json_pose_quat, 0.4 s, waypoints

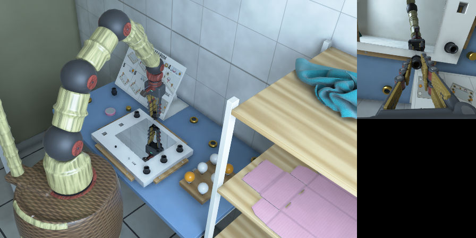R 639 -47 94, 2 -1 -100, 21 98 0, 23. Base. Camera -645 -665 1307, 70 27 -66, 40 -92 5
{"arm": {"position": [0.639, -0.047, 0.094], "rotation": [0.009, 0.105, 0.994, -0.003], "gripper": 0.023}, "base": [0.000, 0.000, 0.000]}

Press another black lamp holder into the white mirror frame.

{"arm": {"position": [0.571, 0.053, 0.100], "rotation": [0.004, -0.022, 1.000, 0.001], "gripper": 0.015}}
